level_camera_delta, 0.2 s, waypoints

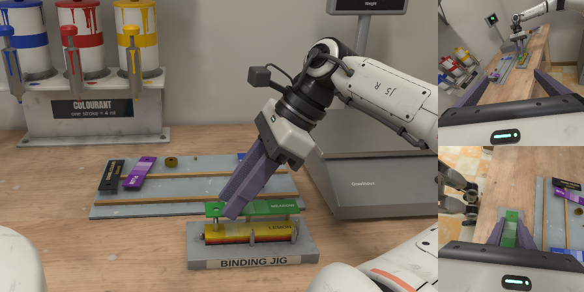R 21 365 539, -53 85 -5, -9 0 100, 35. L -322 179 324, 68 38 63, 55 30 -78, 128. Camera 458, 0 44 90, 100 -1 0

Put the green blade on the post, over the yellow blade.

R500504500500501500490
